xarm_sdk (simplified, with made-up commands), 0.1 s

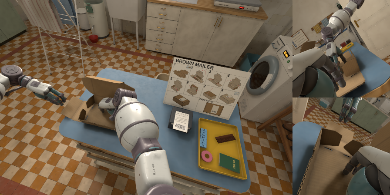R 786 -5 21, 0 0 -100, 25 97 0, 65, tips 21 -1 153, 21 117 154, 8 54 93. L 749 293 69, 3 -47 -88, -6 88 -47, 24, tips 21 -36 153, 30 -80 155, 6 -80 155. Base. Camera 443 -297 730, 60 14 -79, 28 -96 5
right.set_servo_cartesian([786.3, -4.7, 21.3, 179.9, -0.1, 165.4])
right.set_gripper_position(467)
right.move_thumb(21.1, -0.5, 153.1)
right.move_index(21.2, 116.6, 154.4)
right.move_middle(8.4, 54.0, 93.3)
left.set_servo_cartesian([749.4, 293.1, 68.6, -151.9, -0.1, -176.2])
left.set_gripper_position(171)
left.move_thumb(21.4, -35.7, 153.3)
left.move_index(29.6, -79.7, 154.8)
left.move_middle(6.0, -80.4, 154.6)
base.move(0.0, 0.0, 0.0)

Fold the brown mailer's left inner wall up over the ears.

right.set_servo_cartesian([784.4, -7.7, 4.3, 180.2, -0.3, 165.3])
right.set_gripper_position(474)
right.move_thumb(22.9, -1.7, 153.2)
right.move_index(21.7, 115.7, 154.7)
right.move_middle(8.4, 54.0, 93.4)
left.set_servo_cartesian([751.9, 286.1, 60.1, -151.9, -0.2, -176.4])
left.set_gripper_position(172)
left.move_thumb(21.5, -35.4, 153.4)
left.move_index(29.6, -80.0, 154.8)
left.move_middle(6.0, -80.6, 154.6)
base.move(-0.1, 0.1, 0.0)
